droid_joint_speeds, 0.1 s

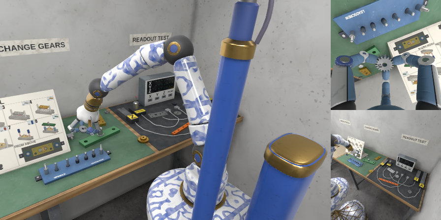R joints 6 29 38 106 -42 28 15, 571 227 152, 43 18 -88, 63 64 44, 32, tips 0 -28 133, 21 12 130, -17 10 132. Torso joints 583. Base. Camera -292 498 704, 68 -58 -45, -62 -78 7

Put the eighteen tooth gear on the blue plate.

[-0.44, 0.58, 0.15, -0.82, 0.16, 1.01, -0.44, 0.88, 0.000, 0.000, 0.000, 0.000, 0.000, 0.000, 0.000, 0.000, 0.000, 0.000, 0.000, 0.000, 0.00]
